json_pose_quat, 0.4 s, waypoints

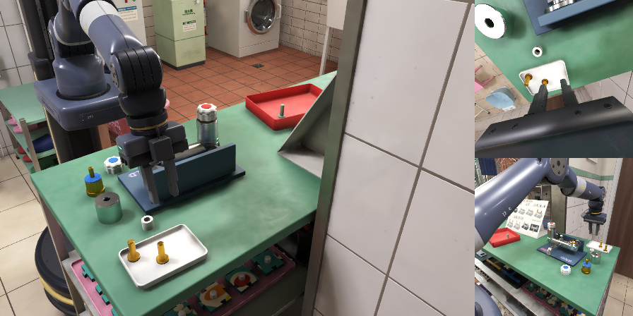R 747 -100 110, 21 -1 -98, 5 100 1, 28. Base. Camera 1280 -358 552, -66 53 -54, 63 78 1
{"arm": {"position": [0.747, -0.100, 0.110], "rotation": [0.107, 0.027, 0.994, 0.000], "gripper": 0.028}, "base": [0.000, 0.000, 0.000]}

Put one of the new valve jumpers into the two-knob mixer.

{"arm": {"position": [0.761, -0.186, 0.076], "rotation": [0.124, 0.027, 0.992, 0.000]}}
